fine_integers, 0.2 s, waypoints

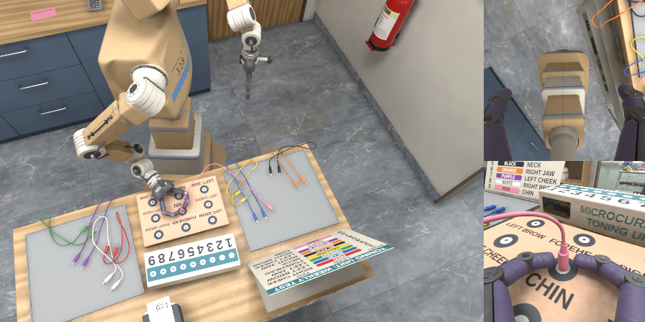R 104 -489 41, 71 -66 -24, -69 -73 -2, 20, tips 0 -19 130, 0 18 130. L 346 -18 266, 0 0 -100, 0 -100 0, 126, tips 0 75 146, 0 -74 147. Base. Camera 293 -951 1310, 3 48 -88, 100 1 3
10359,-48939,4143,20220,-8173,15859,1979,0,-1869,12991,0,1770,13021,34630,-1841,26595,-31408,6,16,12610,0,7456,14602,0,-7403,14656,0,0,0

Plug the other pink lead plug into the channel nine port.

9545,-48085,4680,20227,-8175,15851,1964,0,-1873,12991,0,1848,13012,34643,-1854,26593,-31408,7,16,12610,0,7456,14602,0,-7403,14656,1,10,-3
